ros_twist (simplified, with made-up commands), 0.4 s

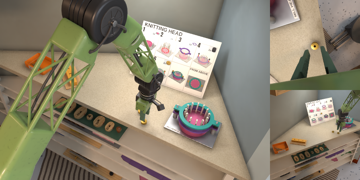R 812 -2 47, 0 0 -100, -98 -21 0, 34. Camera 142 -465 1004, 56 44 -70, 66 -75 5

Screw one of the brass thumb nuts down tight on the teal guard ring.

twist: {linear: {x: 0.001, y: 0.001, z: -0.102}, angular: {x: 0.00, y: 0.00, z: 0.00}}
gripper: {position: 0.034}
